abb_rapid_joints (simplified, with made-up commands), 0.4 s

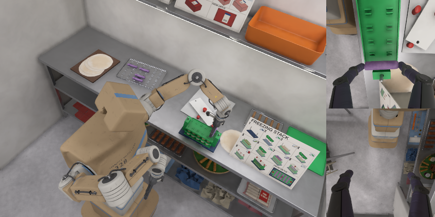R joints 136 -1 -103 107 -62 39 113, 283 -34 242, 0 0 -100, 0 100 0, 126, tips 0 -74 146, 0 74 147. L joints -41 135 13 88 -51 33 32, 388 511 137, 0 0 -100, 0 100 0, 78, tips 0 49 146, 0 -45 147. Torso joints 531. Base. Camera 470 -452 1414, -27 57 -78, 84 53 9
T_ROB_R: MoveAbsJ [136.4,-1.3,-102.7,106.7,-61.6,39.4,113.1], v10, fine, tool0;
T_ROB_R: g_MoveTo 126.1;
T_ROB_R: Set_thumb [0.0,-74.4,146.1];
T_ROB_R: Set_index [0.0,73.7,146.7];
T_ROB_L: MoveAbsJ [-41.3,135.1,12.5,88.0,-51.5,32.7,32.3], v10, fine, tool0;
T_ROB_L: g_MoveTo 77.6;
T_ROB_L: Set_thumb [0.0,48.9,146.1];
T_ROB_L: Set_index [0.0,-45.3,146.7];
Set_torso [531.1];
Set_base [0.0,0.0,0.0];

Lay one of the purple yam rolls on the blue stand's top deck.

T_ROB_L: MoveAbsJ [-45.5,133.9,13.5,88.4,-48.7,29.5,33.6], v80, fine, tool0;
T_ROB_L: g_MoveTo 61.4;
T_ROB_L: Set_thumb [0.0,43.2,146.1];
T_ROB_L: Set_index [0.0,-37.2,146.7];
Set_base [0.0,-0.1,0.0];
